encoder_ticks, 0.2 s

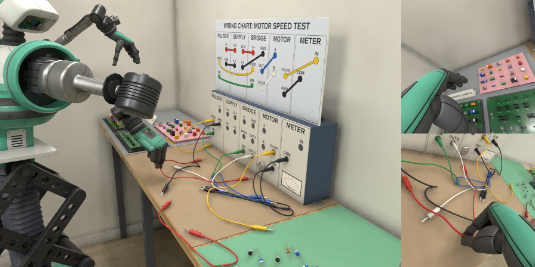R joints 87 75 -111 141 37 -100 143, 341 -299 48, 9 3 -100, 35 -94 0, 0, tips 14 43 125, 16 52 126, 6 45 63, -10 43 56, -22 42 51. L joints 98 40 -62 108 66 -100 58, 512 113 353, 0 0 -100, -100 0 0, 96, tips 15 12 123, 21 -106 124, 4 -106 125, -13 -107 122, -28 -104 102. Torso joints 255. Base. Camera -320 -1164 510, 67 67 -31, 70 -71 -1
3033,2901,788,3652,2466,913,3678,0,14,43,125,16,52,126,6,45,63,-10,43,56,-22,42,51,3162,2509,1343,3274,2794,907,2713,96,15,12,123,21,-106,124,4,-106,125,-13,-107,122,-28,-104,102,255,0,0,2048

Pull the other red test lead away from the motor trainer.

3034,2894,787,3660,2455,918,3659,0,18,67,115,21,29,116,6,45,63,-11,43,56,-21,42,51,3162,2509,1344,3274,2794,907,2713,96,15,12,123,21,-106,124,4,-106,125,-13,-107,122,-28,-104,102,255,0,0,2048
